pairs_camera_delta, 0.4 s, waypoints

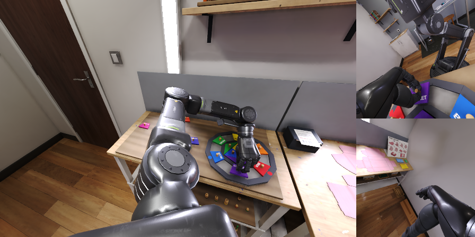R 365 252 -325, 5 81 59, 98 -16 12, 96, tips 15 -12 123, 21 106 124, 4 106 125, -13 107 122, -28 104 102. L 263 208 571, 0 88 47, 6 -47 88, 4, tips 15 -37 124, 24 -54 126, 6 -57 125, -10 -40 63, -21 -39 57. Base. Head 79 36. Camera 582, -5 -81 -59

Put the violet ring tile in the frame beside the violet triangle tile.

R: position x=+1 y=+0 z=+0 | L: position x=+1 y=+8 z=+9 rotation rx=-2.7 ry=-0.5 rz=+1.7 grip=-4 thumb thumb_x=+1 thumb_y=-4 thumb_z=-1 index index_x=-1 index_y=+3 index_z=-1 middle middle_x=+0 middle_y=+1 middle_z=+0 ring ring_x=+0 ring_y=+0 ring_z=+0 little little_x=+0 little_y=+0 little_z=+0 | base forward=+0 left=+0 turn_left=+0.0
